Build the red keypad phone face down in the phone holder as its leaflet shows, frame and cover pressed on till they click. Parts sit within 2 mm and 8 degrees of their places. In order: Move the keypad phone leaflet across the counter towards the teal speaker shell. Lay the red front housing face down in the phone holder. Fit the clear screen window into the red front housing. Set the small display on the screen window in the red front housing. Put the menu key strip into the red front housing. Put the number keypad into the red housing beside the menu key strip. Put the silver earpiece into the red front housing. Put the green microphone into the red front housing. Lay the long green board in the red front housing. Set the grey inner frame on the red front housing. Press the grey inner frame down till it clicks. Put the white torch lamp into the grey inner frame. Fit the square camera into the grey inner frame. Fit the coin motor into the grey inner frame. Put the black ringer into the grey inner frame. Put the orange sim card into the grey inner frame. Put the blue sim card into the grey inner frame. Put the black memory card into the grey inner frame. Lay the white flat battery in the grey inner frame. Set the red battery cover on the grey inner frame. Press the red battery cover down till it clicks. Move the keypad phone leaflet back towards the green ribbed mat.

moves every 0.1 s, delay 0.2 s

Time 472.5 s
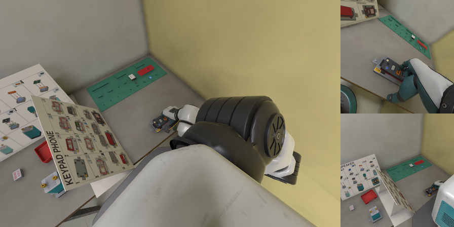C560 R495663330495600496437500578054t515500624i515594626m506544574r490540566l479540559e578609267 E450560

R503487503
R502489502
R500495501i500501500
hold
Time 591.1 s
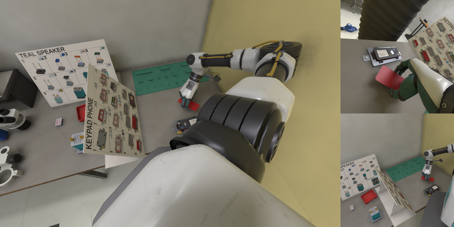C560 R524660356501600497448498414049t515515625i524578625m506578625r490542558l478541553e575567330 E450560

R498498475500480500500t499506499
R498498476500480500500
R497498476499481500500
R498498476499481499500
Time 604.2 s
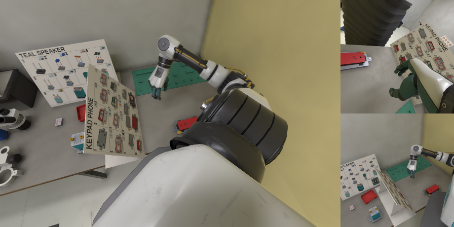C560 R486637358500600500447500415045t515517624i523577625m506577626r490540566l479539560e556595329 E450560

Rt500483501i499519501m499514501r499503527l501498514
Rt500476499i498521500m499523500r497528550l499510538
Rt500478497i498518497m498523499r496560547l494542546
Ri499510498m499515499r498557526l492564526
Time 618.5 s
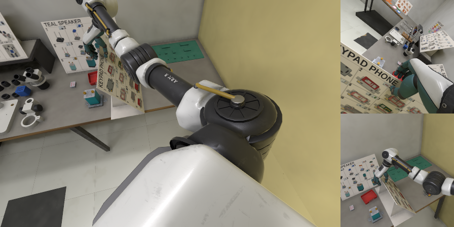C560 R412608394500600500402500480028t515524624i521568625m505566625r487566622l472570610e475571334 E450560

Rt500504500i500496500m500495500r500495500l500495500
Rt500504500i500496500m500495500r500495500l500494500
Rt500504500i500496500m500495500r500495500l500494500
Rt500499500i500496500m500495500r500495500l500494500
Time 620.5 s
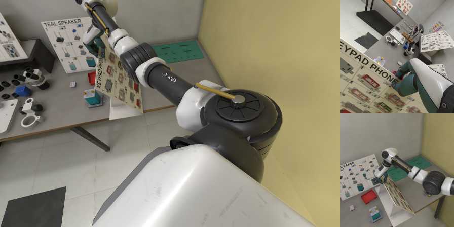C560 R413608394501600500402501479000t516534623i522548624m505547625r488548622l472554610e475571334 E450560

hold
hold
Rm501491494l502496498
R500498499
hold
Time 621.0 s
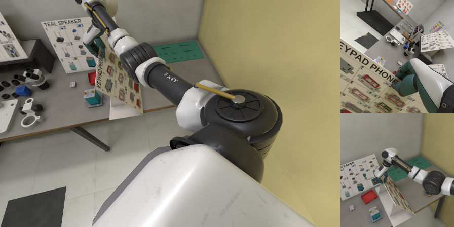C560 R413608394501600500402501479000t516534624i522548624m506547625r487548622l472554609e475571334 E450560

hold
hold
R506495499t504532486m498490494l501497499
R512492501501501501500
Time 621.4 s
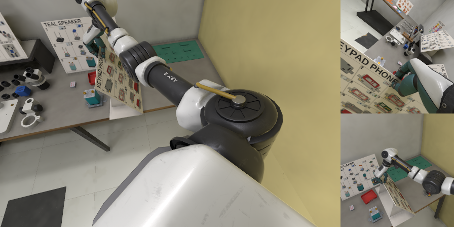C560 R413608394501600499402501479000t516534624i522548624m507547625r487548622l472554609e474570334 E450560

R518490502
R522488503
R524487503
R524488504
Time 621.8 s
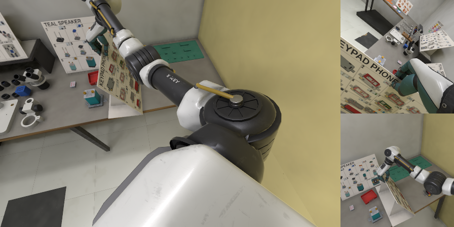C560 R420605395501600500402501480000t516535624i522548624m504547625r487548622l472553609e479575335 E450560

R524490503
R524490504
R524490504
R523489503
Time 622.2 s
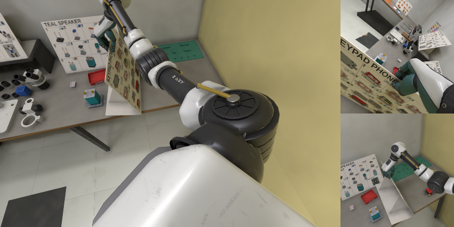C560 R429601397500600500402500480000t516535624i522548624m504547625r488548621l473551608e486578338 E450560

R517484501
R511480500
R506476500t503530486i498485492m501490494r500499500l500501500
R506478500500502500500
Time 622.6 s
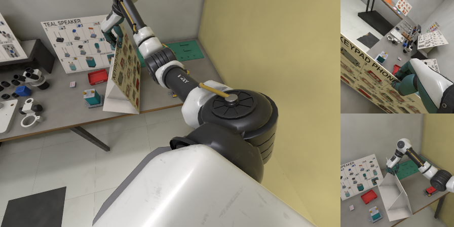C560 R436596399500600500402500480000t517535624i522548624m504546624r488545620l473551608e491578340 E450560

R512483502500507500500
R519489504500513500500r500498499
R525494506499516500500
R527496507499517500500
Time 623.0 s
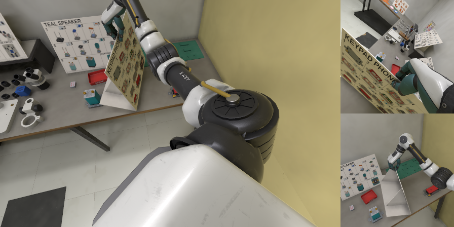C560 R441590400500600500401500490000t516536624i519548624m505546624r488545620l473552608e495578342 E450560

R527497507500517500500
R525497506500516500500
R523497506500515500500
R523497505500515500500t502529486m500492495
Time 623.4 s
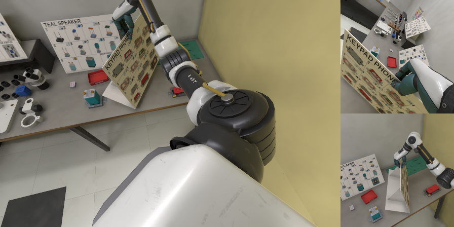C560 R452590404500600499401500513000t517536624i519549624m505546624r488544620l473552608e506583343 E450560

R520497504500516500500
R517497503500516500500
R516497503500516500500
R516498502500516500500
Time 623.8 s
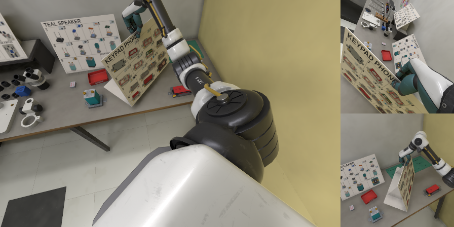C560 R461590406500600499408500538000t517536624i519549624m505546624r488544620l473552608e515586343 E450560

R515498502500517500500
R516497502500517499500
R515497502500517499500t501529486i500483491
R515497503501516500500
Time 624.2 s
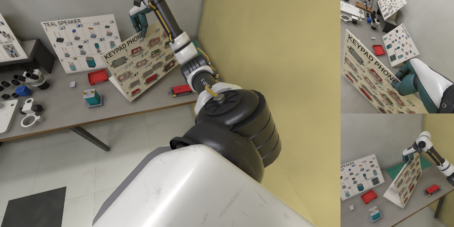C560 R467590408500600499418501557000t516536624i519549624m505546624r488544620l473552608e522588342 E450560

R514497503501516500500
R514497502500516500500
R511498502500516499500
R509497502500516499500
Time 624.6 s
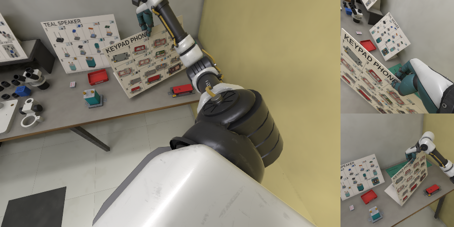C560 R473590410500600499434500575000t516536624i521549624m505546624r488544620l473552608e527590341 E450560

R508497501500517500500
R509497502500517500500
R509498502500516499500t500529486i498484491r501498499
R508498502500516499500
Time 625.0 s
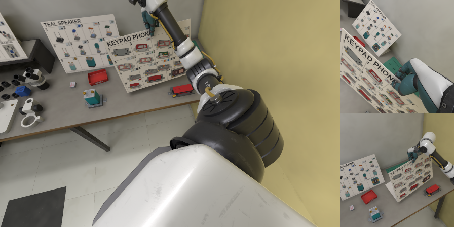C560 R477590411500600499453501589000t516536624i521549624m505546624r488544620l473552608e526591340 E450560

R507500501500517500500
R506501501500516500500
R505505500501510499500
R504509500
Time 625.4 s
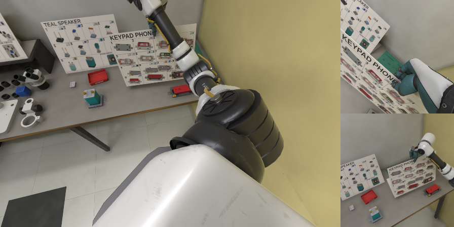C560 R480591412500600499476501597000t516535624i522549624m505546624r488544620l473552608e523593339 E450560

R503514501500500500500
R501517503
R498514506
R496509509
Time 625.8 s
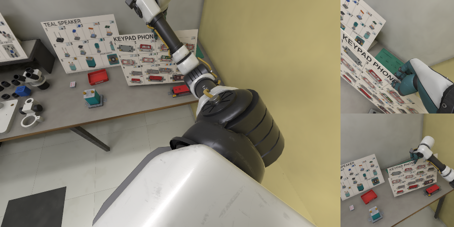C560 R481597414500600499479501598000t516535624i522548624m505546624r488544620l473552608e525595338 E450560

R496503512
R496502514
R496501514
R497502514t499529486i497485492r501496498
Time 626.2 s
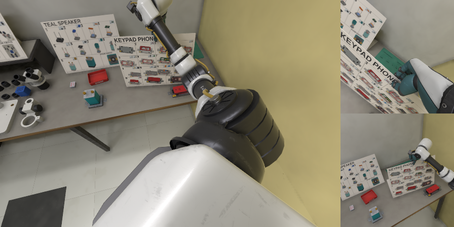C560 R479601420500600498478501598000t516535624i522548624m505546624r488545620l473552608e521595338 E450560

R497503514
R496504514
R495505515
R495506516
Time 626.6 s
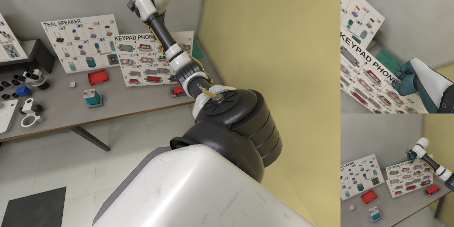C560 R478603426500600498478502598000t516535623i522548624m505546624r488545621l473552608e515592340 E450560

R495507516
R495508516
R496507514t500529487r501494496
R496506511
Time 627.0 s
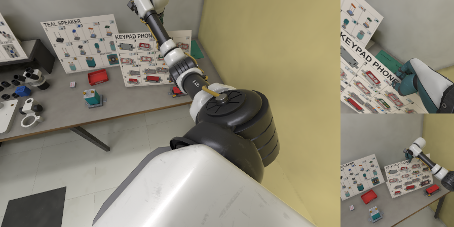C560 R476606434500600498478502598000t516536623i522549624m505547625r488546621l473552608e509588341 E450560

R498503505
R499500500
Rr502492496
hold
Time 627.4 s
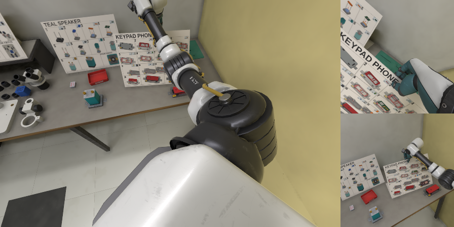C560 R476608437500600498478502598000t516535623i522549624m505547625r487546621l473552608e506585342 E450560

hold
R500498498501498500500
R501497497501496500500t499528487r504491495
R501497497501494500500
R502497497502494500500
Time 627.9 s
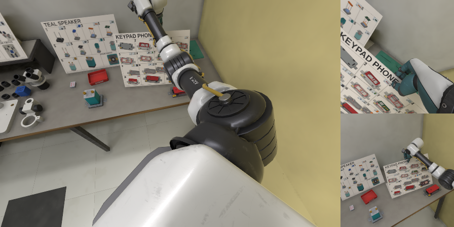C560 R476607437500600498475502597000t516535623i522549624m505547625r487546621l473552608e506585342 E450560

R502498497502494500500i497482491r500495496
R502498497501494500500
R502499497501494500500
R502500497501494500500
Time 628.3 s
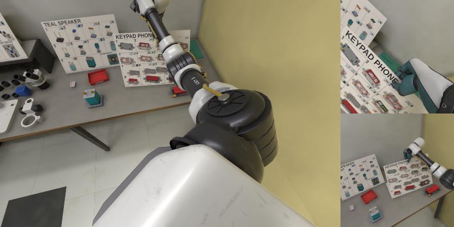C560 R476607436500600499468501595000t517536623i521550624m505547625r489545620l473552608e509586343 E450560

hold
hold
hold
R501501498t498520492i499485493m500493496r501497498
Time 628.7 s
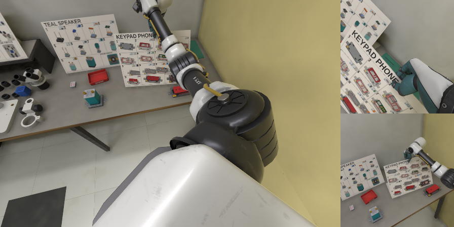C560 R476607436499600499462501593000t517536623i520551625m505546624r488544619l473552608e510585343 E450560

Rt499507498i500495498m500498499r500499499
Rt500499500i500501500m500501500r500501500l500501500
Rt499497500i499503500m501503500r500503500l500503500
Rt499495500i500504500m501505500r500505500l500506500
Rt498483500i500517500m500525500r498526502l499519501
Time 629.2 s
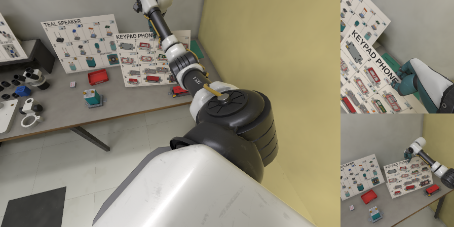C560 R477608436500600499462501593002t518534623i521554625m504548625r488546619l473553608e511586343 E450560

Rt498479501i500524499m500528501r499526502l499519502
Rt498488501i499523499m500518500r500518501
Ri500509500m500508500r501510500l500510499
Ri500500501
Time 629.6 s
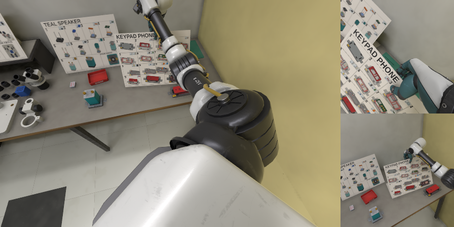C560 R477608436500600499462501593041t516517624i521573625m505573626r487570621l472572610e511586343 E450560

Rm499502500r500504500
hold
R500495498
R500486498
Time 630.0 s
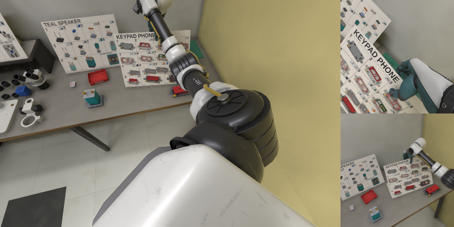C560 R477608436500600499462501593046t515516624i521577626m504577625r488577621l472579609e511586343 E450560

R500475497
R501468496
R502466493t500495500i500506500m500506500r500506500l501506500
R506470483t500493500i500507500m500507500r500508500l501505501
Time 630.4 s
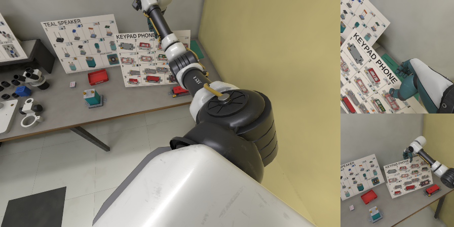C560 R476602436500600499462501593046t515516624i521577626m504577625r488577621l472579609e510583344 E450560

R510475472
R514480464l500503500
R514483460
R512487464
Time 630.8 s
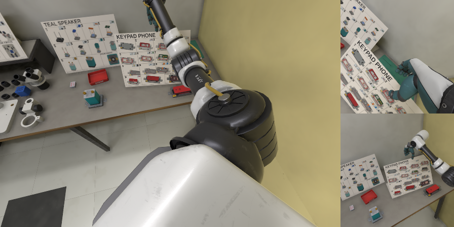C560 R479591428500600500462500593059t515510624i521584626m504584625r488585621l473585610e518586343 E450560

R509490472
R504494484
R501497493
hold
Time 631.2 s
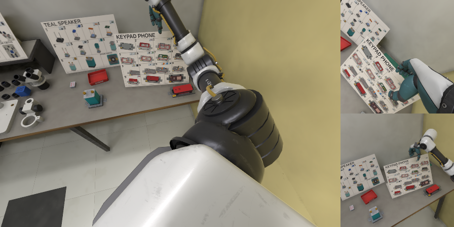C560 R483586415500600500462500593060t515510624i521584626m504584625r488585621l472587609e529588342 E450560

hold
hold
hold
hold
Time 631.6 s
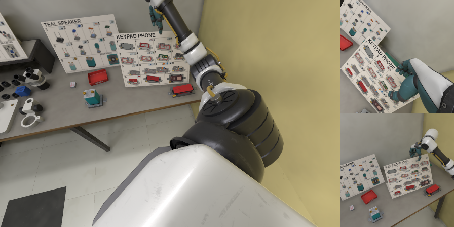C560 R484586415500600499462501593060t515510624i521584626m504584625r488585621l472587609e530588342 E450560

hold
hold
hold
hold
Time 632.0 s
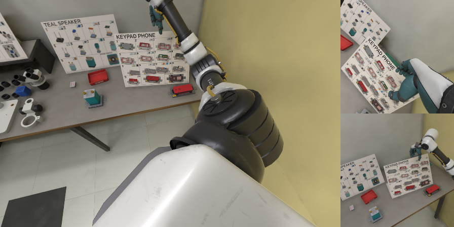C560 R483586415500600499462501593060t515510624i521584626m504584625r488585621l472587609e530588342 E450560

hold
hold
hold
hold
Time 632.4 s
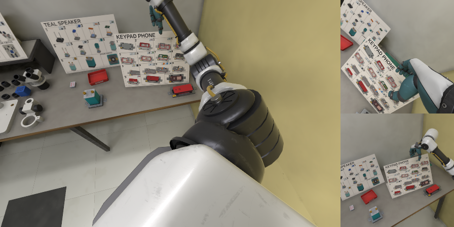C560 R483586415500600499462501593060t515510624i521584626m504584625r488585621l472587609e530588342 E450560

done
